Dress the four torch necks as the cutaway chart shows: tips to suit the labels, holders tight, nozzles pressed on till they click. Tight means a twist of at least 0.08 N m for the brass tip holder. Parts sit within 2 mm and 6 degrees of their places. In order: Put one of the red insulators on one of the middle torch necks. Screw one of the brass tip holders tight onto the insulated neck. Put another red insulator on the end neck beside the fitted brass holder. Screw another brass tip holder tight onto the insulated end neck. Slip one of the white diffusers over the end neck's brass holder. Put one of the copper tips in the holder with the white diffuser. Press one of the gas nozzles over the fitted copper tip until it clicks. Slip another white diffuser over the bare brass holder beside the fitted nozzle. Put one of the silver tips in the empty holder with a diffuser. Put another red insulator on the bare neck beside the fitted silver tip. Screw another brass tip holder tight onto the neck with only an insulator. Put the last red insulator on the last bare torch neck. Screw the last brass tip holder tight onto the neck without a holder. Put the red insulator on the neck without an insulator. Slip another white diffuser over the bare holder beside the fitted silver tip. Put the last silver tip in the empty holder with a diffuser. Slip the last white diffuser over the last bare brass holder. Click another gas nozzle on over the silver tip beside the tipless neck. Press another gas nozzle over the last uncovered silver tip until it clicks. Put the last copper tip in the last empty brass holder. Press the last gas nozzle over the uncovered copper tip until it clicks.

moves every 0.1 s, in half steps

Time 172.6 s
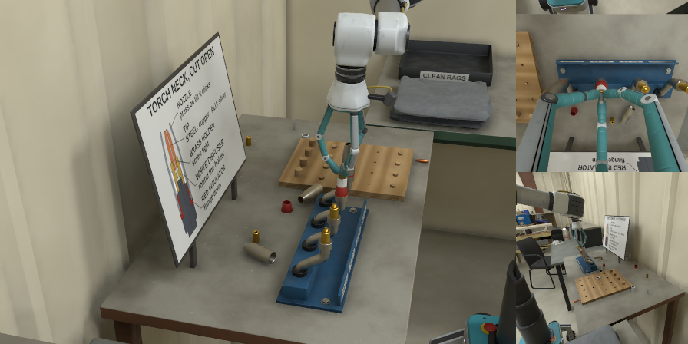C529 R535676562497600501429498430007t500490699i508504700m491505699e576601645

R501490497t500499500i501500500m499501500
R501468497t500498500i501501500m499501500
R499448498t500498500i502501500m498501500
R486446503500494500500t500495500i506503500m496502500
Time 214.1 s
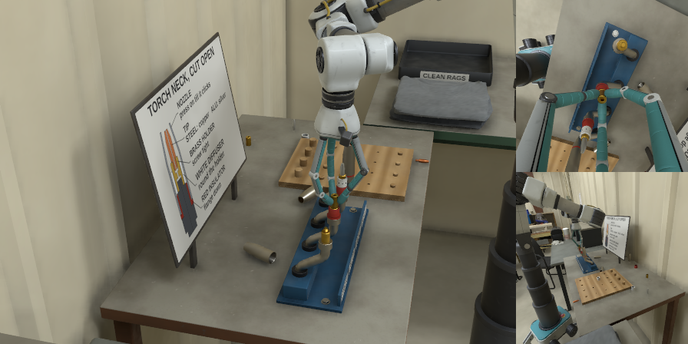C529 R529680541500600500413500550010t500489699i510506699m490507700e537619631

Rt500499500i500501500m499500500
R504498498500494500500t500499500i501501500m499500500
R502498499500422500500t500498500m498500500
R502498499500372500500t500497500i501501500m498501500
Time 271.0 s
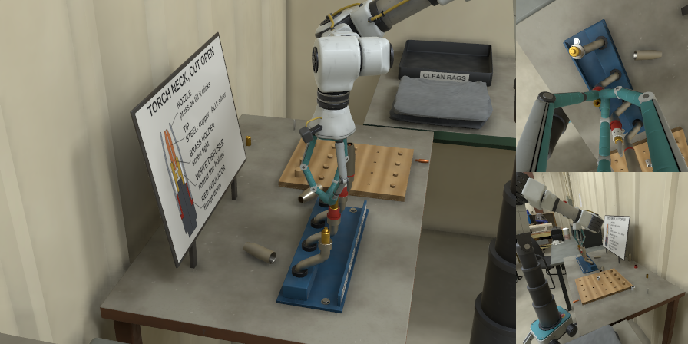C529 R527681541499600500468500595001t500490697i504495695m504504696e541626629

R504498498502484499500t500506497i490503497m507489494
R509498500502440499500t500500499i498508500m499494498
R513498500502392499500t500491502i509515504m486501502
R514498502502358499500t500487502i515518505m479505503
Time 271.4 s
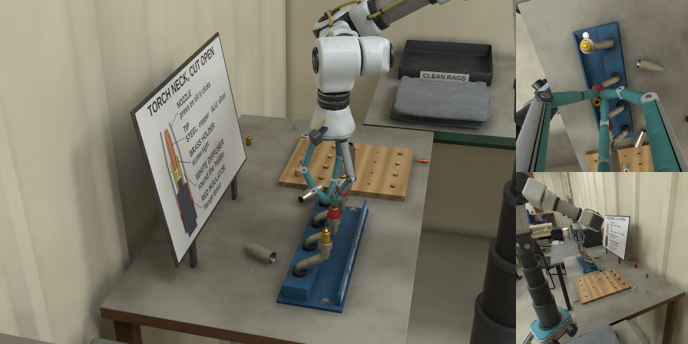C529 R527681541499600500438499579009t500484697i509504697m497507697e540624630

R514498502502342499500t500488502i509512504m495497502e477452516
R508498498500338500500t500492501i505504501m494499502e476448514
R503498496500352500500t500501499i495497498m505497498
R500498496501394497500t500510497i488492495m510494495
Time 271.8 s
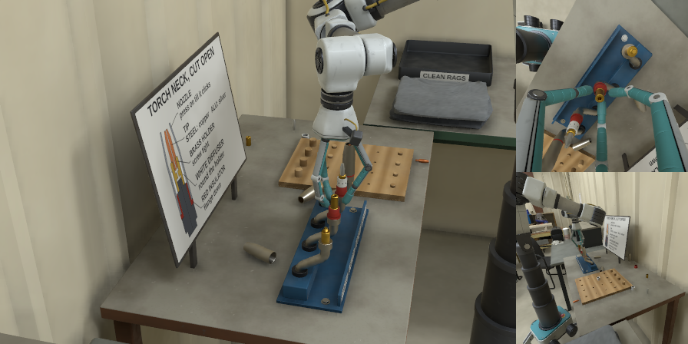C529 R528681541499600500400499507020t500477698i513510698m491505698e536617631

R498498496t500516496i482488493m517491492
R500498496500476500500
Rt500507499i492494497m512493495
Rt500504499i497496499m508496497
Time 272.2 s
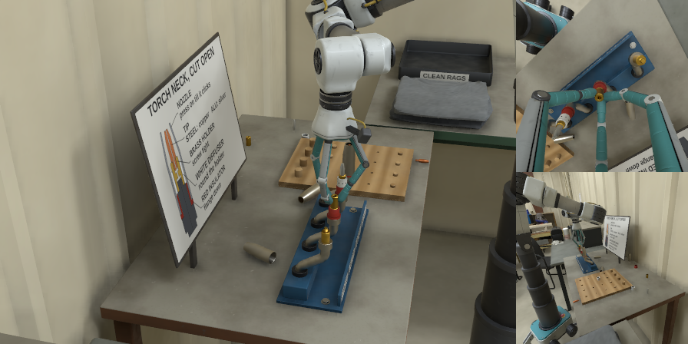C529 R528681541499600500401499490008t500483697i505506696m493503697e535615631

Rt500506499i496495498m510495496
Rt500508498i493493497m513494495
Rt500509497i491492496m514493494
R503498496500508500500t500510497
R501498497500528500500
R501498497500550500500i492492496
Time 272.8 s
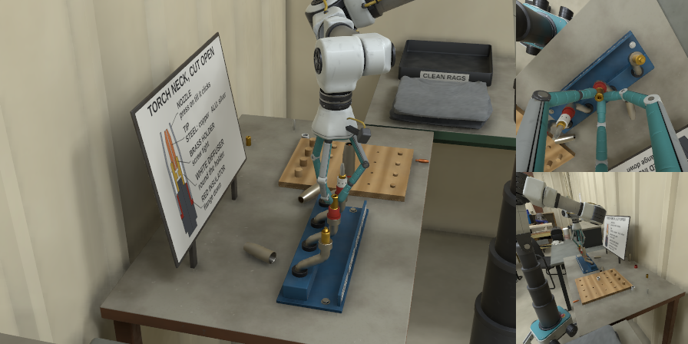C529 R528681541499600500400500493008t500484697i505505696m493503697e535615631

R501498497500566500500
R503498496500576500500
R503498496500578500500
R502498495499572503500m510491495
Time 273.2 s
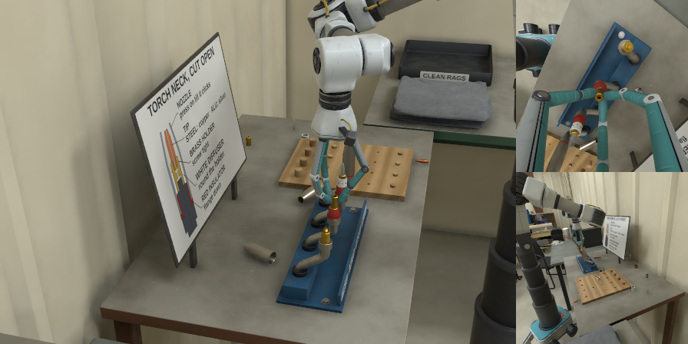C529 R528681541500600501404500529007t500484697i506505696m496505697e537618631

R502498495499552503500
Rm509488495
hold
hold
